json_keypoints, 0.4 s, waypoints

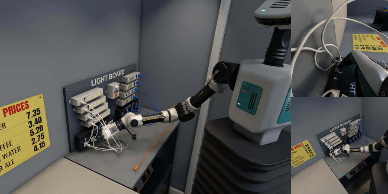R 547 -494 43, 59 -51 -63, 73 67 14, 1, tips 15 35 124, 16 57 126, 6 45 62, -10 43 55, -22 42 51. Base. Camera 702 439 701, -39 -84 -38, -92 40 6
{"arm": {"points": [477.2, -432.9, 118.3, 539.8, -501.0, 41.2, 555.0, -487.0, 44.1], "thumb": [15.2, 35.4, 124.3], "index": [15.7, 57.5, 126.2], "middle": [6.4, 44.9, 62.5], "ring": [-10.0, 43.4, 55.4], "little": [-21.9, 42.0, 50.8]}, "base": [0.0, 0.0, 0.000]}

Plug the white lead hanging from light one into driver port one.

{"arm": {"points": [482.5, -440.5, 120.6, 545.5, -508.0, 43.3, 560.0, -494.5, 46.0], "thumb": [16.7, 49.1, 120.0], "index": [17.9, 44.0, 121.8], "middle": [6.3, 44.9, 63.2], "ring": [-10.1, 43.7, 55.0], "little": [-21.3, 41.5, 50.5]}, "base": [-0.3, 0.3, 0.000]}
